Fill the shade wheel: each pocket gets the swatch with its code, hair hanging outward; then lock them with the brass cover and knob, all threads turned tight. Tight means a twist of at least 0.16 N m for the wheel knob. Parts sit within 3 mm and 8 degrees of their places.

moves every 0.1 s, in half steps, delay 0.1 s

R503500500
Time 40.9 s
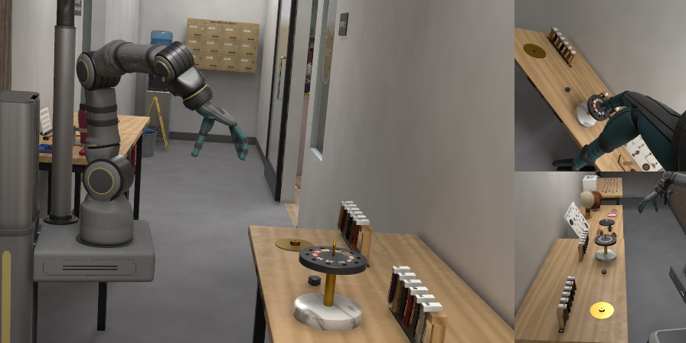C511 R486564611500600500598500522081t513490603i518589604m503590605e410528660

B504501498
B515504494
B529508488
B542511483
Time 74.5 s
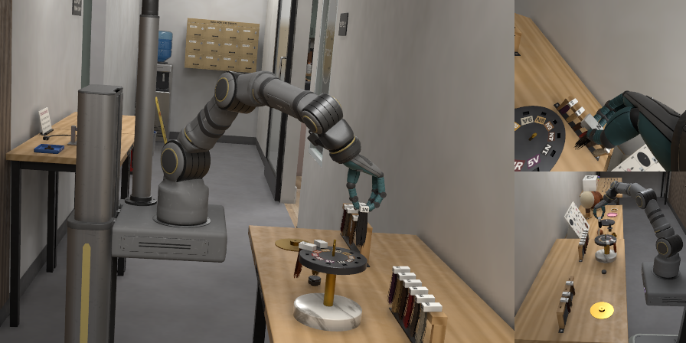C511 R562584592503600503597496524013t513526604i517552605m504551605e493534649

R474620481499482502500
R485596504
R495568514
R499538512
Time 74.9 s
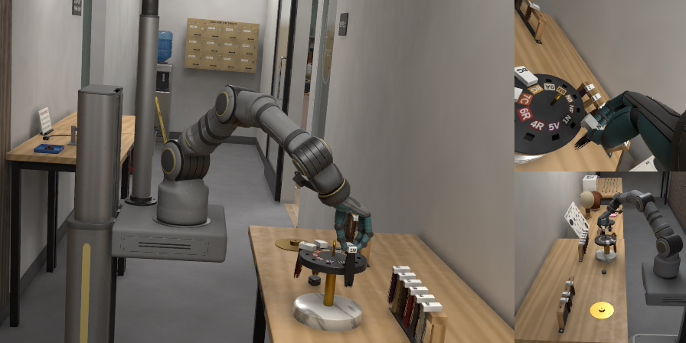C511 R558603589503600503594496534013t513526604i517552605m504551605e494541641

R501518506500500500500t500512497m500494498
hold
hold
hold
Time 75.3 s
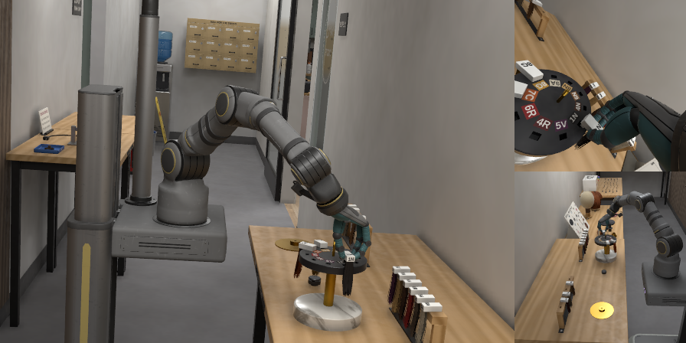C511 R558607589503600503594496534013t513525604i517552605m503551606e494542641

hold
hold
hold
R500500503
R502500504
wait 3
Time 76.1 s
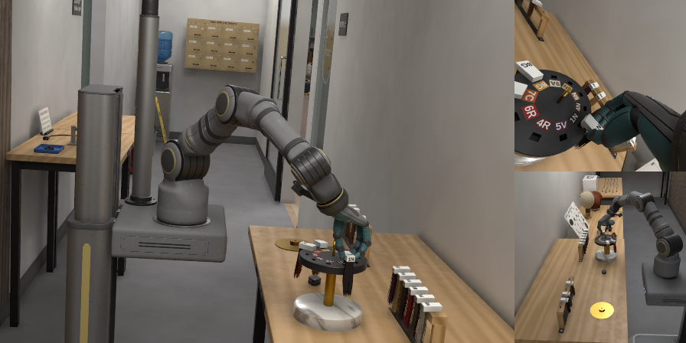C511 R558607590503600503594496534013t513525604i517552605m503551606e494541641

R500500503498496499500
R501502506500494497500
R501502508500492497500
R502502507500492497500
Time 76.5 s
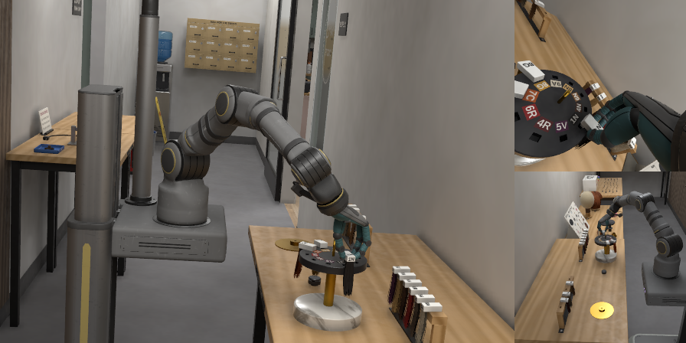C511 R558607590504600503593496536013t513525604i517552605m503551606e494541641

R502504504
R502508501500498500500
R500512500
R500512500
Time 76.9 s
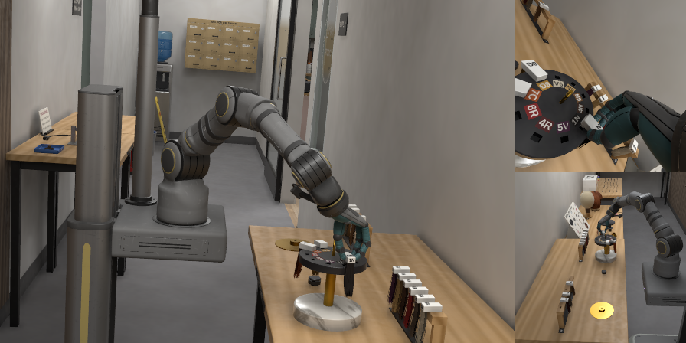C511 R558608591504600503592495539013t513525604i517552605m503551606e494542641

R500512500
hold
R499510502
R499510502
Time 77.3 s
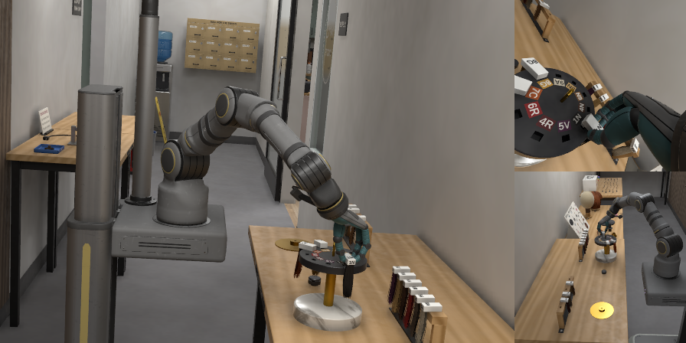C511 R558609591505600503592495539013t512526604i517552605m503551606e494542641

hold
hold
hold
hold
hold
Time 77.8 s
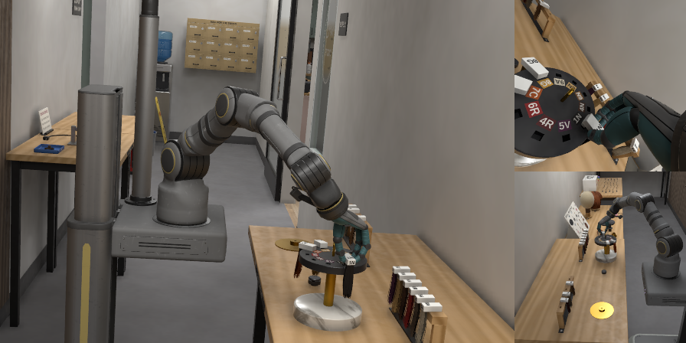C511 R558609591505600503592495539013t512526604i517552605m503551606e494542641

R499500502
R499494502
R499488502
R502486501
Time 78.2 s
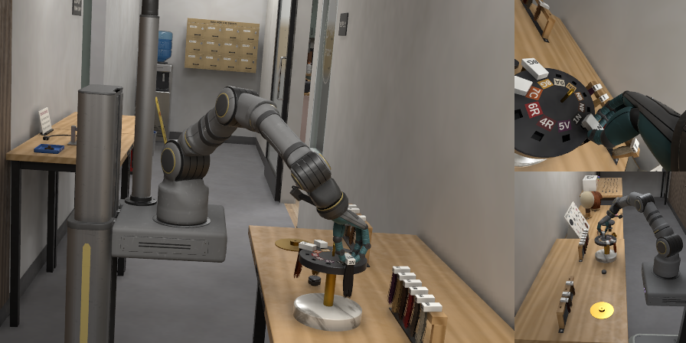C511 R558609591504600503592495539013t512525604i517552605m503551606e494542641

R502486501
hold
hold
hold
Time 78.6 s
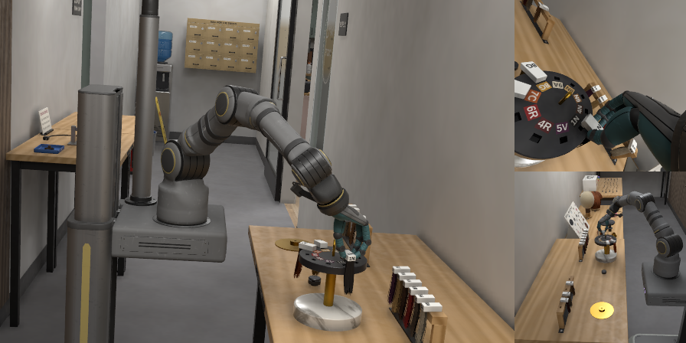C511 R558607591504600503592495539013t512525604i517552605m503551606e494541641

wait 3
R500502500494500501500
R498506499489502502500
R500508500
R500510500
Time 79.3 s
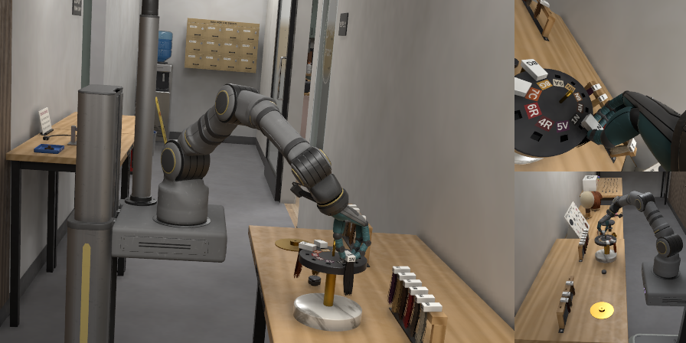C511 R558608591504600499592497538013t512525604i517552605m503551606e494541642

R502512501
R502514501
R502512501
R500510500
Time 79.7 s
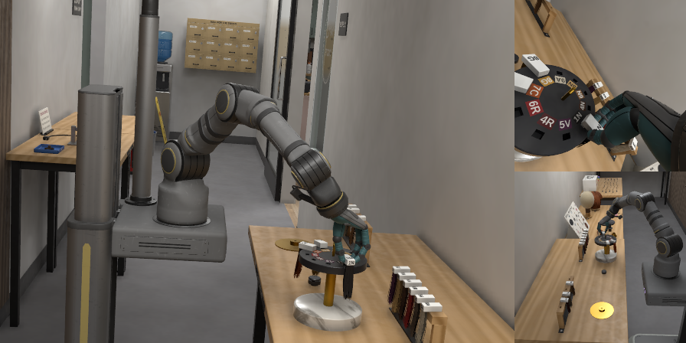C511 R558610591503600498592498538013t512525604i517552605m503551606e494540643

hold
hold
Rt502513496i501493498m500494497
hold
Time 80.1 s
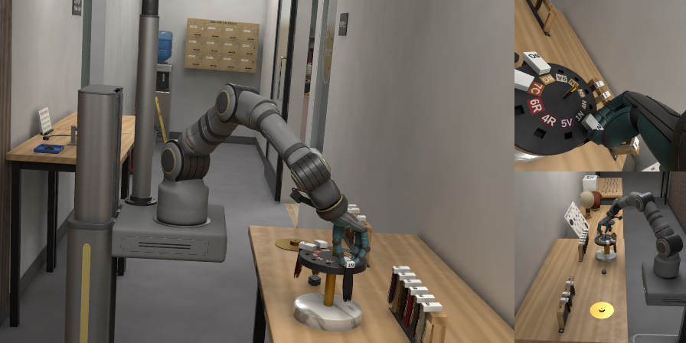C511 R558611591503600498592498538013t512525604i517552605m503551606e494541642

hold
hold
hold
Rt501506498i500497499m500497499
R500502503t499500500i499500500m500499500
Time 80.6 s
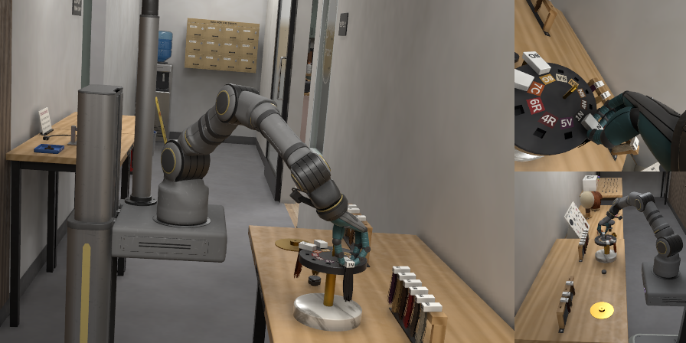C511 R558611591503600498592498538013t513525604i519552605m503551605e494541642

Rt500499500i500501500m500501500
Rt500499500i500502500m500502500
Rt500498500i501502500m500503500
Rt500498500i500503500m500503500
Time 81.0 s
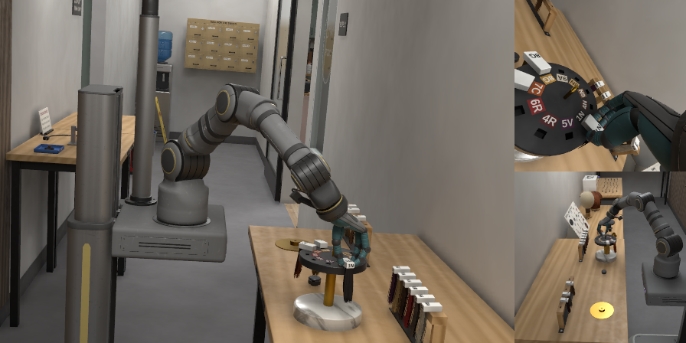C511 R558611591503600498592498538017t512523605i518553605m503552606e494541642

Rt500492500i500508500m500510500
Rt501488500i499514500m500514500
Rt501487500i499514500m500515500
hold
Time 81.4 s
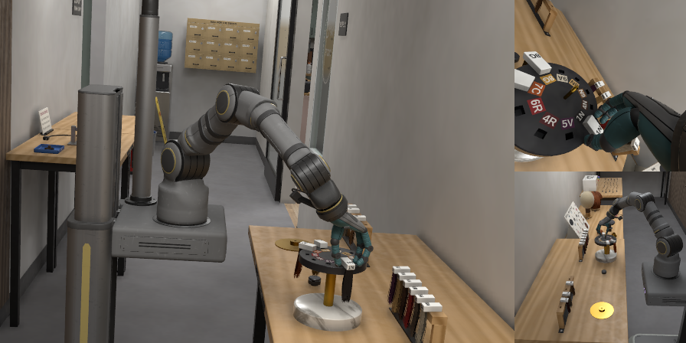C511 R558611591503600498592498538037t513515605i518564605m503564606e494541642

hold
Rt500498500
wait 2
R500494500
R500482500
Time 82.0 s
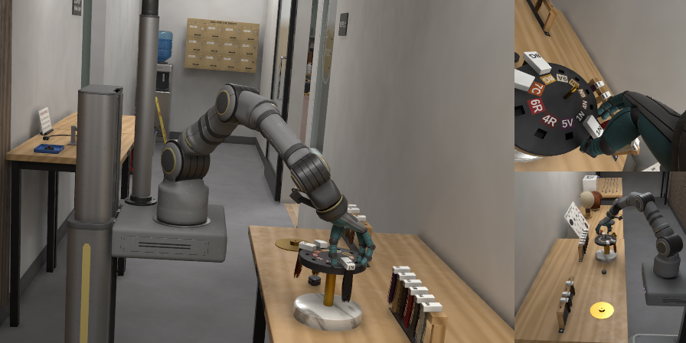C511 R558611591503600498592498538050t513508605i518570605m503571606e494541642

R506468502500502500500
R518458506501504498500
R544464515502514497500
R578480529504528495500
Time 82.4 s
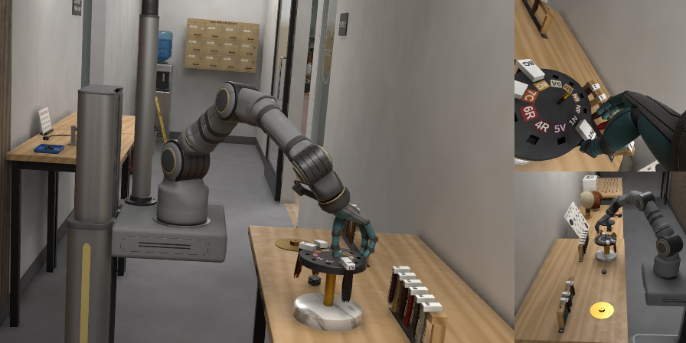C511 R559606591504600498593497537050t513508605i518570605m503571606e494539643

R609502539505538494500
R627524547506542492500
R625542546505534494500
R614552545504526495500
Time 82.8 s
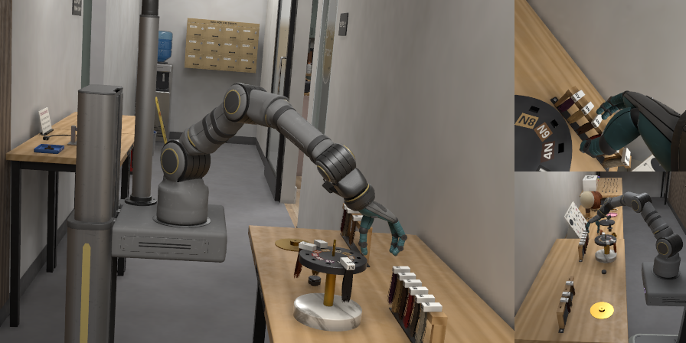C511 R577606597507600500598493517050t513508605i518570605m503571606e499540647

R588554533
R556550522
R527538510
R511522506
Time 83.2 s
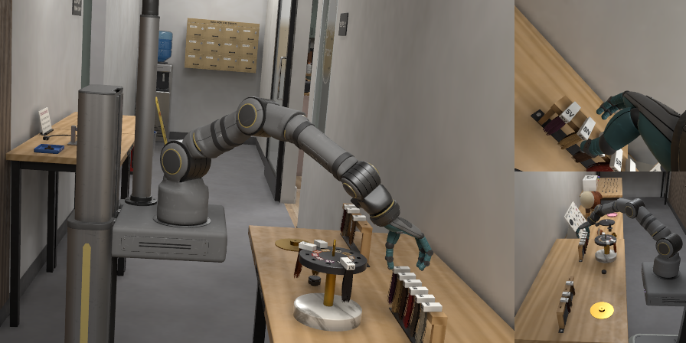C511 R591615602508600501599492508050t513508605i518570605m503571606e507547648

R503510502
hold
hold
hold
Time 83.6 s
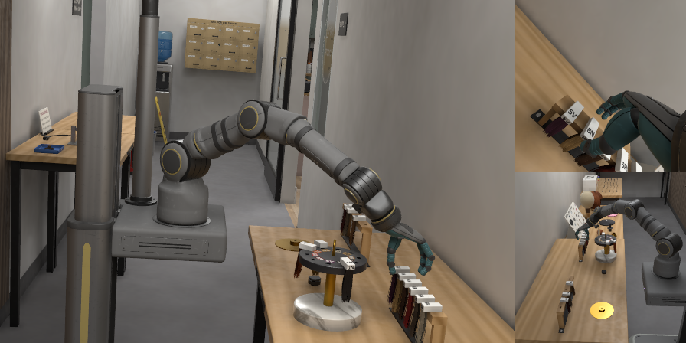C511 R592617603508600501599492508050t513508605i518570605m503571606e508549648

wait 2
R500508500501502498500t500505500i500495500m501495500
R500516500
R500516500i500495500m500495500
R500512500t500504500i500495500m500494500
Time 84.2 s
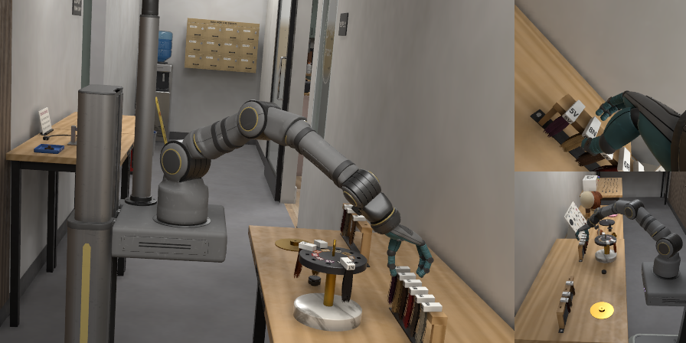C511 R592619603509600501599491507043t513511605i518566605m504567606e508549648

Rt500504500i500495500m500494500
Rt500504500i500495500m500494500
Rt500504500i500495500m500494500
Rt500501500i500499500m500499500
R498498499t500506499i500497500m500498499
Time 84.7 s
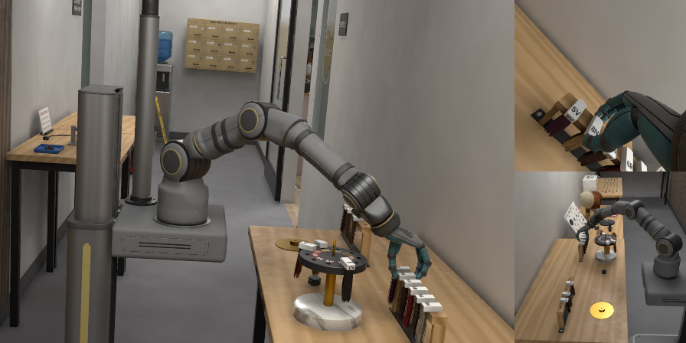C511 R592620603509600501599491507033t513515605i518561605m503561606e508550647

R498494499t500511498i500494499m500496498
R498484499t501514497i500492498m500494498
R497470500
R490448500500504500500t501514497i499490498m500493498
R479428502500512500500
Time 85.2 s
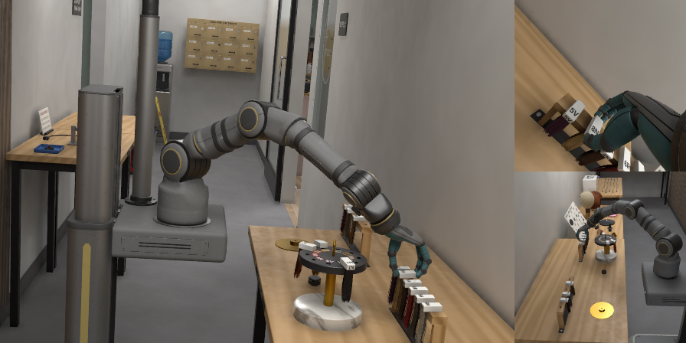C511 R592618603509600501599491507031t513517604i518561605m503561606e507549648

R470414503499538502500
R467408508500568503500
R469422512499592504500
R472442517500604503500
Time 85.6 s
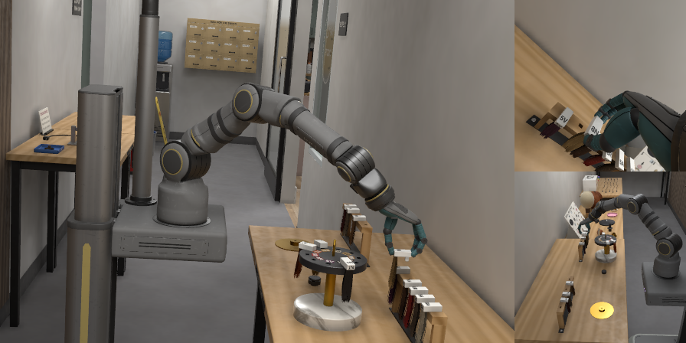C511 R588605603508600499599492489031t513516604i517560605m503560605e503538655

R474464521500608503500
R476478525499610502500
R475486526499612502500e553542639
R477490528497612500500
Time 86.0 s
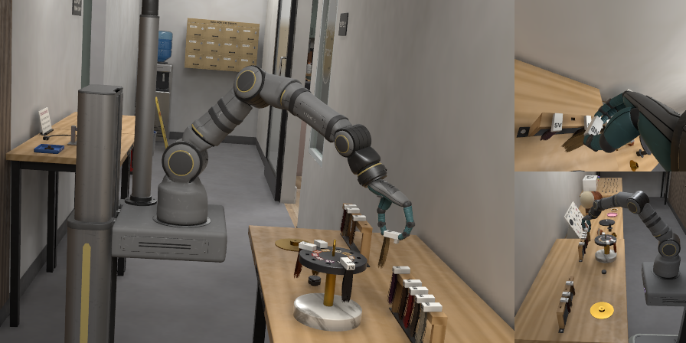C511 R583598606504600497575495434031t513516604i517560605m503560605e504532675

R477494530497612500500
R476500532497612500500
R472508531499612502500
R467516530500612503500
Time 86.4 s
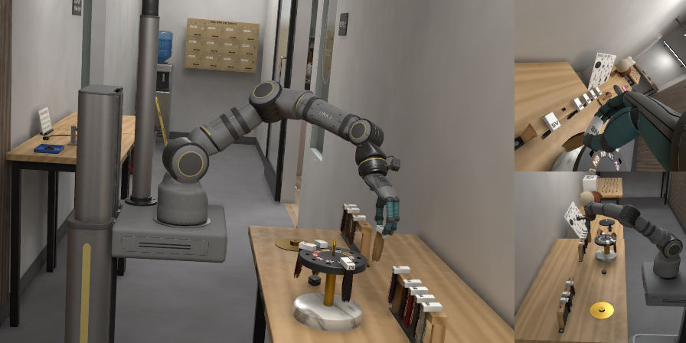C511 R579597610502600496527496404031t513516604i517560605m503560605e514544693

R464522528502612504500
R459526525503612502500
R458530519502604501500
R459532512502590501500
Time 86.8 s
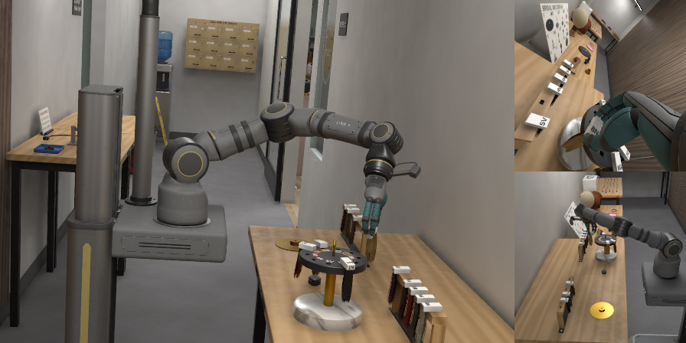C511 R572600616499600497456497410031t513516604i517560605m503560605e521556692

R466536502502564501500
R475534496503538502500
R484524495
R492514497502506501500
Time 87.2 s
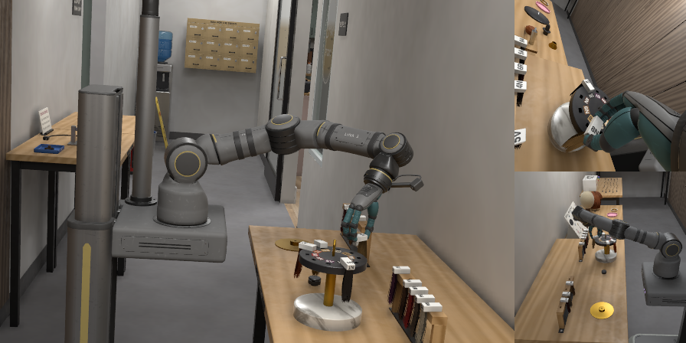C511 R566606617498600498423497437031t513516604i517560605m503560605e524562685

hold
hold
Rt500514497i500491498
hold
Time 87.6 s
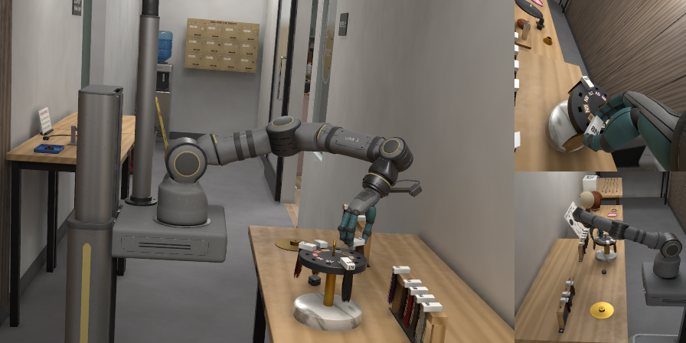C511 R565607617497600499421497439031t513516604i517560605m503560605e525562685

hold
R498500499
R498502499497500500500
R497502498
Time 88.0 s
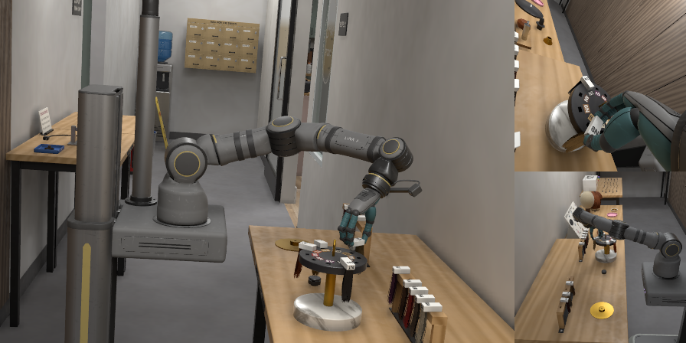C511 R565607617497600499421497439031t513516604i517560605m503560605e525562685

R500504497496500499500
R500506497498500499500
R500510500
R500512500
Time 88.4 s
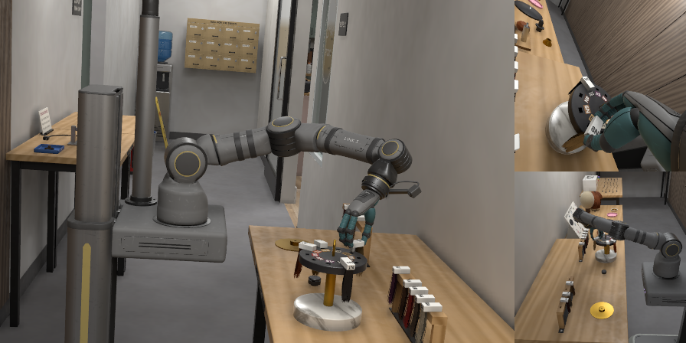C511 R565608616498600497421496439031t513516604i517560605m503560605e525563686

R500514500
R498512499
R498510499
R500506500
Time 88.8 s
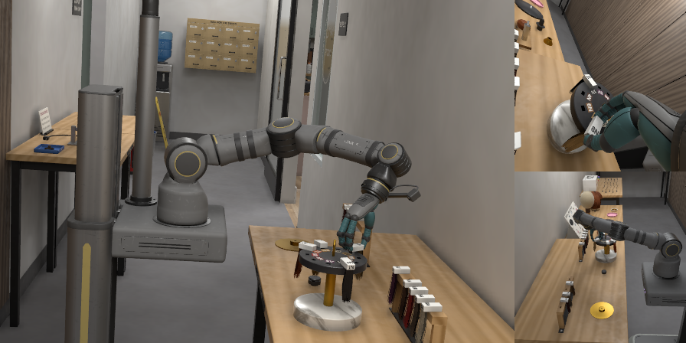C511 R565611616498600497421497439031t513516604i517560605m503560605e525563686

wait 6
R498500499t500507499i500495499m500497499
Rt500501500i500499500m500499500
R500502500t500499500i500501500m500501500
Rt500499500i500502500m500502500
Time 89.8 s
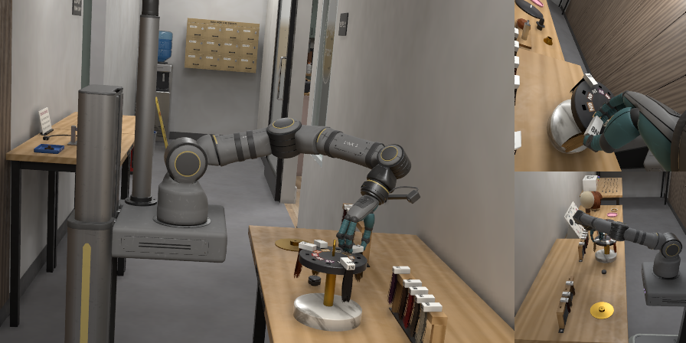C511 R565611616498600497421497439032t513516604i517560605m503560605e525564686

Rt500498500i500503500m500503500
Rt500498500i500503500m500503500
Rt500493500i500509500m500509500
Rt500495500
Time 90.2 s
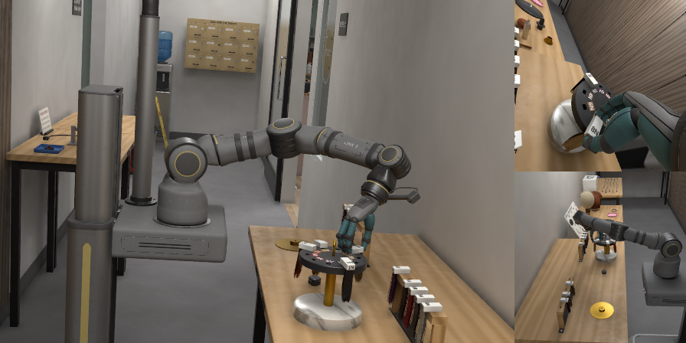C511 R565612616498600497421497439037t513513605i517563605m503563606e525564686

hold
Ri500502500m500502500
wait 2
R498492499
R498482499
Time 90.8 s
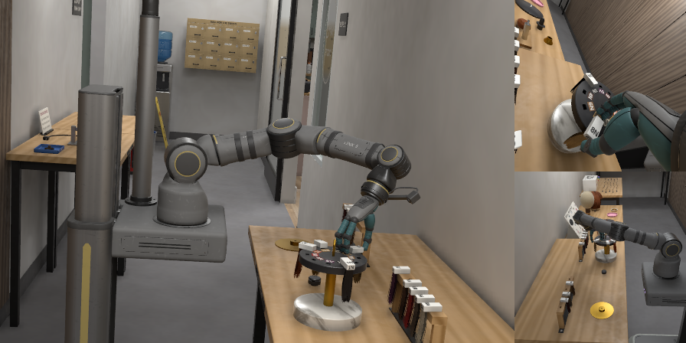C511 R565612616498600497421497439050t513508605i517571606m503571606e525564686

R498470506500498500500e498494509
R497464520500496500500
R500468550500482500500
R505478584499460502500
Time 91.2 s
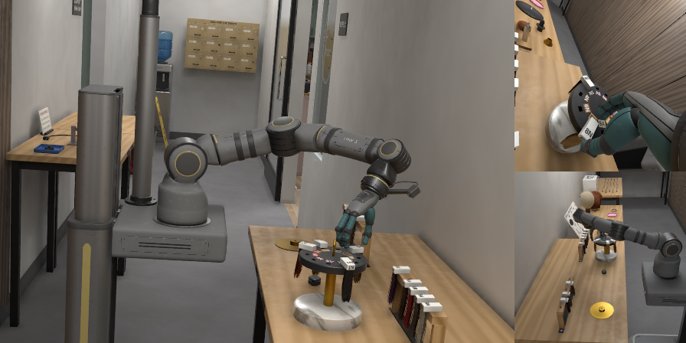C511 R565608617498600497421497438050t513508605i517571606m503571606e525563688

R511488616499440502500
R514496635499428502500
R516500642499422502500
R517502645499420502500
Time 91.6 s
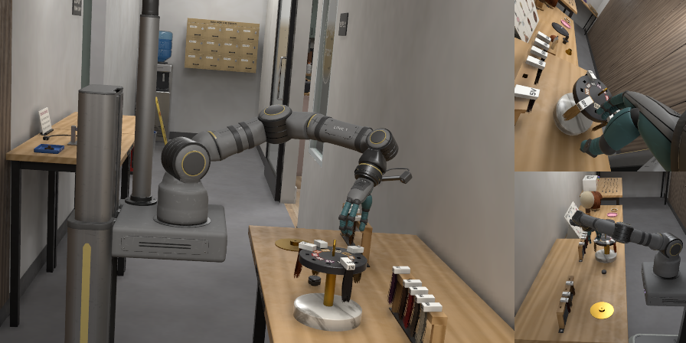C511 R567605634498600496443496418050t513508605i517571606m503571606e518556706

R518504646499420502500
R520504647499420502500e404476578
R520506647499422502500
R520506647499422502500
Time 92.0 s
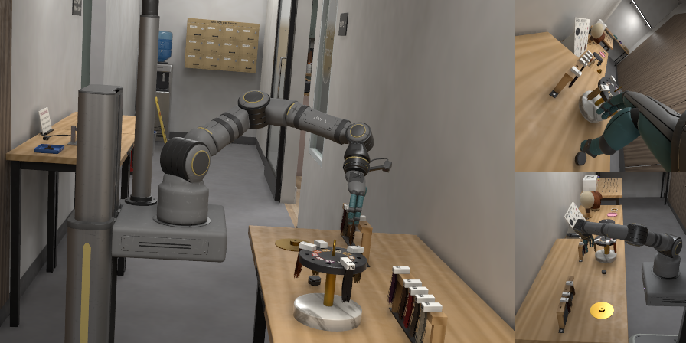C511 R570605659500600495486495401050t513508605i517571606m503571606e502550723

R520506647500422500500
R518506646500420500500
R518506646498420499500
R517508645498420499500
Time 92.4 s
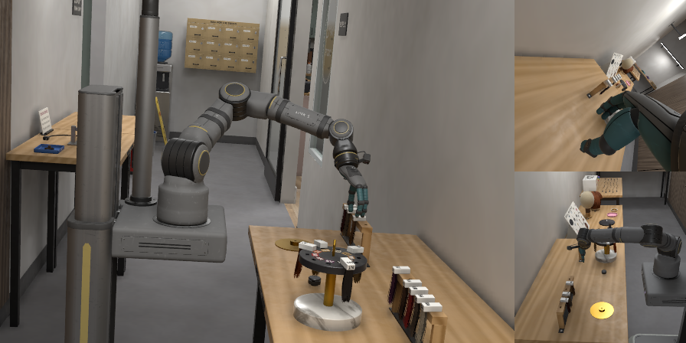C511 R574607684502600494532494406050t513508605i517571606m503571606e488547731

R517508645498420499500
R517508645500420500500
R515510644501420498500
R515512644501420498500
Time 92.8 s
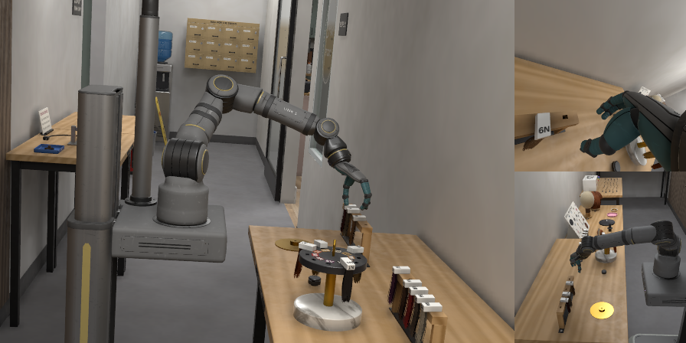C511 R578608709505600494572493431050t513508605i517571606m503571606e479543731

R512514641501418498500
R512516641501416498500
R509518632501420498500
R507522618501430498500
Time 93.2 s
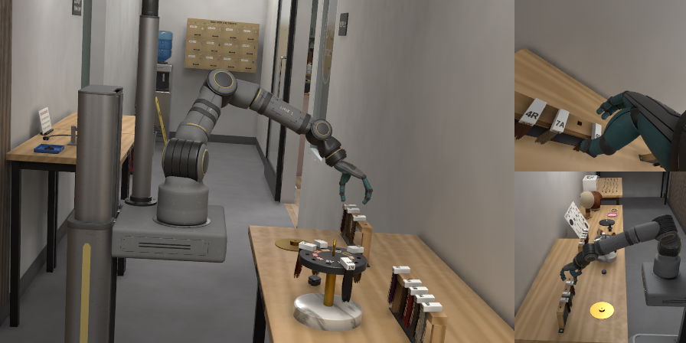C511 R580610731507600497594492466050t513508605i517571606m503571606e478539728

R502526591501448498500
R500532560501468498500
R500528530
R500518510
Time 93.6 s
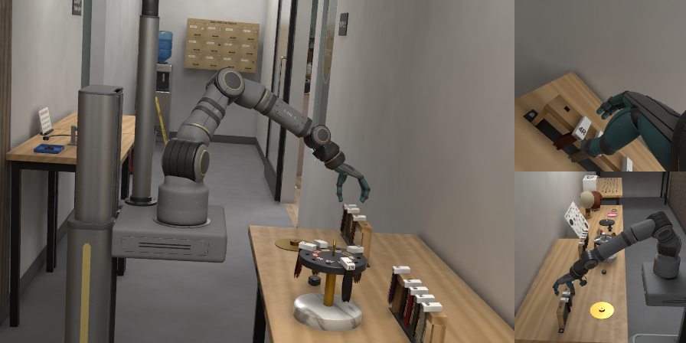C511 R581615751509600500599491506050t513508605i517571606m503571606e483538725

R500508500
hold
hold
hold
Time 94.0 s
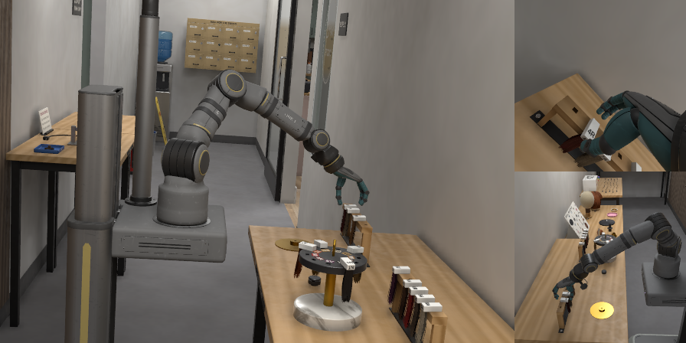C511 R581617753509600500599491508050t513508605i517571606m503571606e484539726

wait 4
R501500496
hold
hold
hold
R501508496502500501500t500503500i500498500m500497500
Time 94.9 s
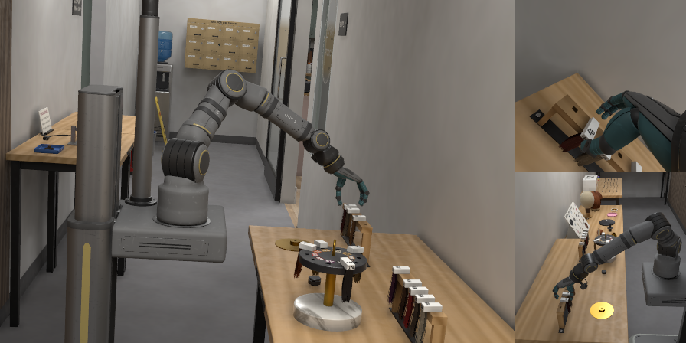C511 R581617752509600500599491508050t513508605i517571606m503571606e484538726

R501514496t500505500i500496500m500495500
R501516496i500496500m500495500
Rt500504500i500496500m500494500
R501504498t500504500i500495500m500494500
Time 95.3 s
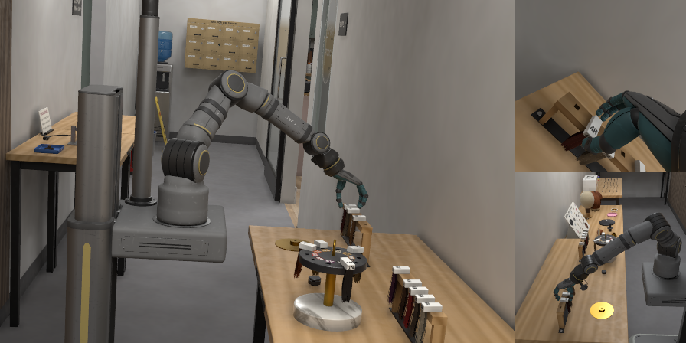C511 R581619752509600501599491507043t513512605i517568606m503567606e484539726

Rt500504500i500495500m500494500
Rt500504500i500494500m500494500
Rt500504500i500494500m500499500
R500498497t500500499i500498500m500498499
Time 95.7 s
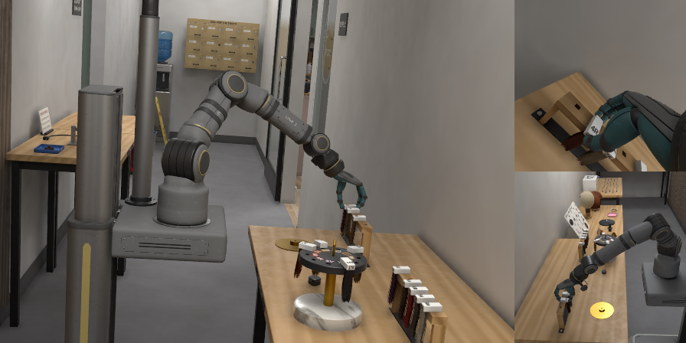C511 R581620752509600501599491507034t513515605i517562606m503561606e485539726

R500494497t500505499i500496499m501496499
R500484497t501511498i500493498m501494498
R500470497t501515497i500491498m500493498
R496446499m500494498
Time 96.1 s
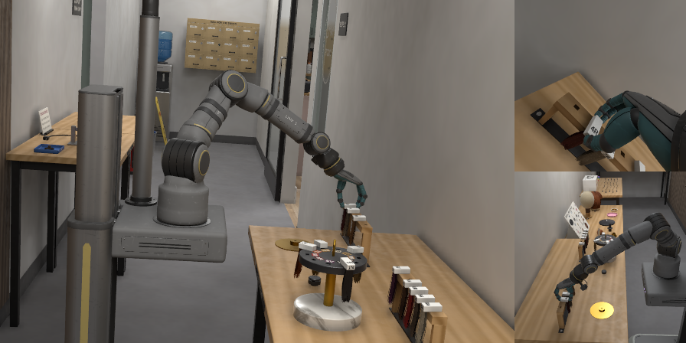C511 R581619752509600501599491508032t513516604i518560605m504561606e484539726

R491422498m500494498
R491390488499498502500
R495364474499496502500i500491498e471450451
R500352450499492502500e477444433
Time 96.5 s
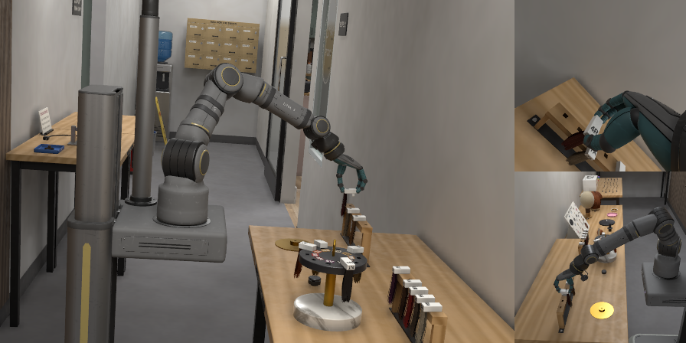C511 R580605752508600501599492508031t513517604i518560605m503560605e481534722

R502354427500490503500e483444420
R504366401500488503500
R504380381499486502500
R503400362499484502500
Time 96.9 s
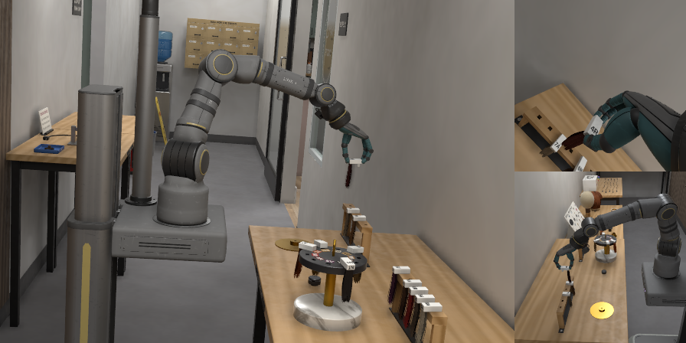C511 R580581739507600501599493514031t513516604i518560605m503560605e477525710

R500416353499484502500
R494432344499482502500
R490446340499482502500
R485458336499482502500
